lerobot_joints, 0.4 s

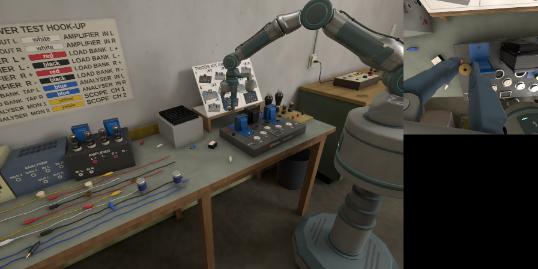R joints -17 51 73 0 56 -125, 679 198 163, 1 0 -100, -62 -78 0, 22. Torso joints 253. Base. Camera 82 1067 589, 61 -63 -49, -74 -67 -7
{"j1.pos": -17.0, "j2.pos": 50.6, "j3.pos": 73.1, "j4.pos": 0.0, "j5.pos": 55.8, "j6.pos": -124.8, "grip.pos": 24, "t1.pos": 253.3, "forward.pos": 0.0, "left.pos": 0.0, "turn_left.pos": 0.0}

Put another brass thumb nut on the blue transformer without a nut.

{"j1.pos": -13.7, "j2.pos": 53.3, "j3.pos": 73.5, "j4.pos": -0.2, "j5.pos": 52.8, "j6.pos": -158.1, "grip.pos": 0, "t1.pos": 253.2, "forward.pos": 0.0, "left.pos": -0.2, "turn_left.pos": 0.0}
